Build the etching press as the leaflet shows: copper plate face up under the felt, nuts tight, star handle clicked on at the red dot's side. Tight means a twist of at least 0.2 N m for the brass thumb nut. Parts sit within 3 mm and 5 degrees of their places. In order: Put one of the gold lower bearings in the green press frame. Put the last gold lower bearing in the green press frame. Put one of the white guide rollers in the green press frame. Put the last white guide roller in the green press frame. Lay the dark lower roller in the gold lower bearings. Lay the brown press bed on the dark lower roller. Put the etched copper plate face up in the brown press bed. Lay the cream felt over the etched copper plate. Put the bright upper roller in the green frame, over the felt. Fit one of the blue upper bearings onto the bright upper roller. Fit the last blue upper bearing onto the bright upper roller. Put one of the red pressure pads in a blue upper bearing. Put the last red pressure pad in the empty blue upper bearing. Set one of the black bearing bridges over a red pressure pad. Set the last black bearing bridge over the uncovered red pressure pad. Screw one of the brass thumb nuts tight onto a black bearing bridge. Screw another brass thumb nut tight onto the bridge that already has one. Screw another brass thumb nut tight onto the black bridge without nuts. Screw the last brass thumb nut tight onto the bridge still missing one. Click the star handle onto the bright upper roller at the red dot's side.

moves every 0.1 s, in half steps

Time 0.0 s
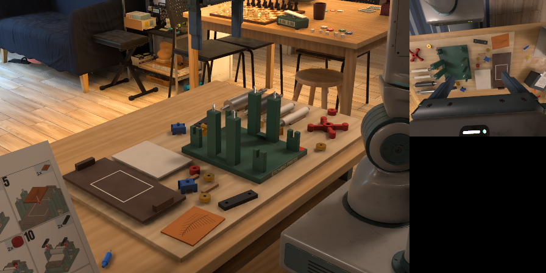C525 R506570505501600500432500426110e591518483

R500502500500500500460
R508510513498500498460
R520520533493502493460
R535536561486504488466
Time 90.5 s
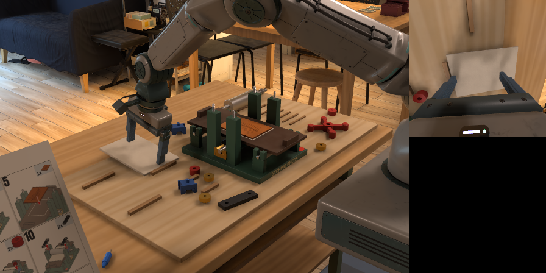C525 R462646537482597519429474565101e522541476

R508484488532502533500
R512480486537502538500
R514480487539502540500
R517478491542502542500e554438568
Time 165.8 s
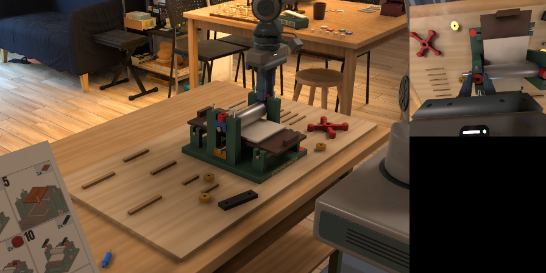C525 R538621558501600500433500425024e605514531

hold
hold
hold
R500502500500502500510
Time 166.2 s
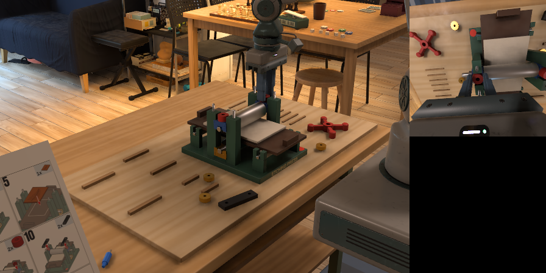C525 R538621558501600500433500425024e605514531

hold
hold
hold
hold
hold
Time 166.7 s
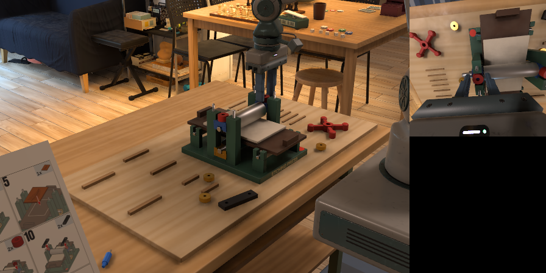C525 R538621558501600500433500426034e605514531

R500476500e514490485
R496450503500502500500e516480475
R484432513500516502500e505478473
R466440528500534500500e483488485
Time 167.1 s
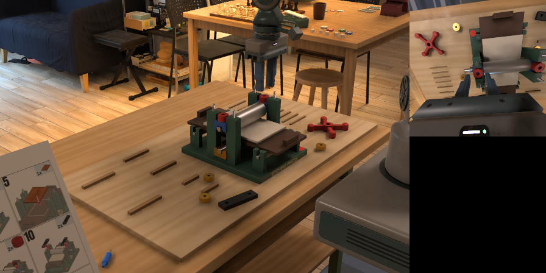C525 R537613559500600500430500429034e606511528

R442480553500560500500e452514516
R422528568500578500500e426540543
R414566576500588500500e411562558
R416584575500588500500e406572557
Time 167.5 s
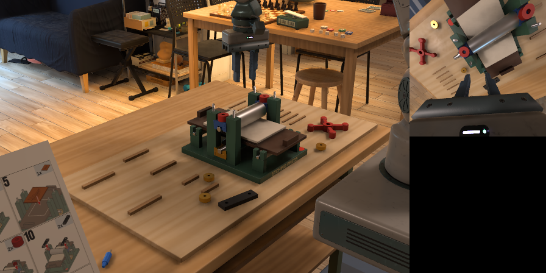C525 R525613569500600500407500463034e593518535

R418590575502588500500e405578549
R419592575502586500500e406586541
R421592570502582502500e408590534
R428590565502574502500e417592526
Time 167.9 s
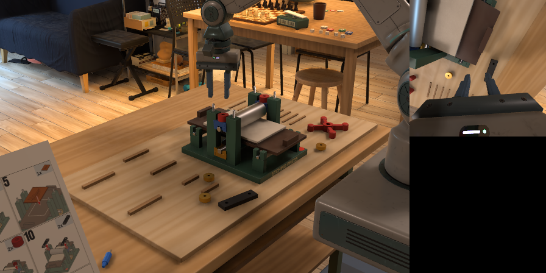C525 R507632586501600500404501528034e574536544

R447576548502556502500
R469562530502534502500
R486536513502516502500
hold
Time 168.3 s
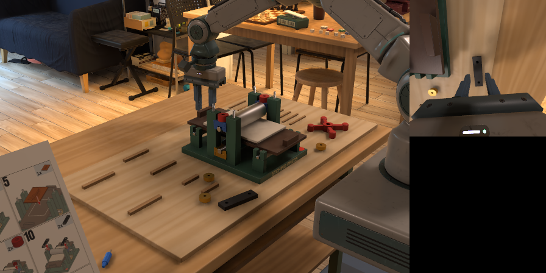C525 R499644592501600500416501554034e564549547

hold
hold
hold
R502518502
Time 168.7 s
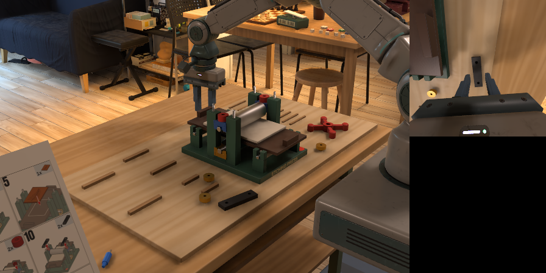C525 R499644593501600501416500554034e564549547

R504532501500500498500
R504540501
R500534500
R500524500
